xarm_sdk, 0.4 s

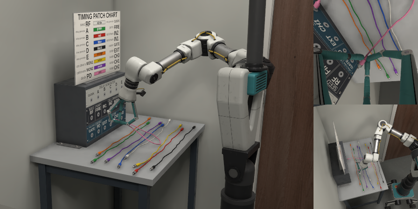R 612 -100 93, 32 3 -95, -62 76 -19, 5, tips 0 -11 166, 5 6 166, -5 8 166. Base. Camera -414 1269 656, 50 -83 -26, -85 -52 2
arm.set_servo_cartesian([611.8, -99.8, 93.1, -168.7, 15.4, -137.9])
arm.set_gripper_position(26)
arm.move_thumb(0.0, -11.2, 166.0)
arm.move_index(4.8, 5.5, 165.5)
arm.move_middle(-4.6, 7.6, 166.0)
base.move(0.0, 0.0, 0.0)

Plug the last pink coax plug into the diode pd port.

arm.set_servo_cartesian([674.1, -139.5, 33.2, -165.4, 19.2, -150.3])
arm.set_gripper_position(0)
arm.move_thumb(0.0, 0.6, 160.0)
arm.move_index(-4.1, -2.2, 159.1)
arm.move_middle(4.6, -2.7, 158.1)
